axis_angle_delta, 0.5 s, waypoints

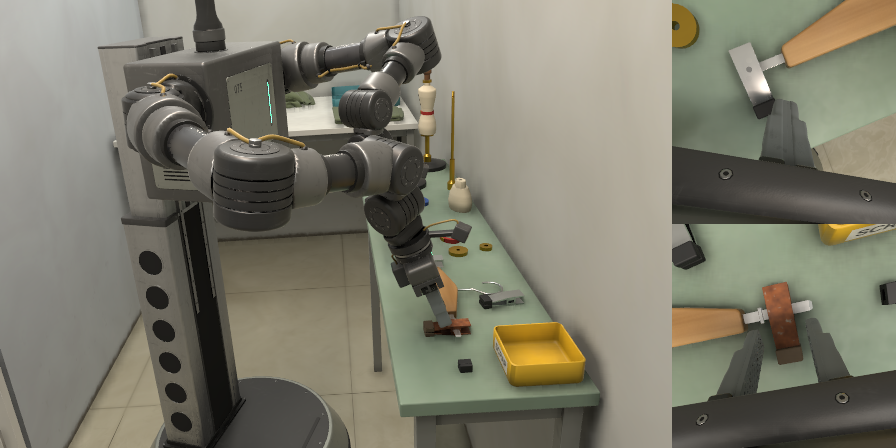R 565 -258 842, 34 12 -93, 32 -95 0, 40. L 461 -35 863, 36 -10 -93, -27 -96 0, 0. Base. Camera 695 -1148 1373, -30 88 -38, 95 30 -6

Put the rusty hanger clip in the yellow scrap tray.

right position: -0.2 0.1 -2.4
left position: 0.0 0.0 0.0; rotation: 0.11 0.37 -0.92 1.0; gripper: 0.0
base: 0.0 0.0 0.0
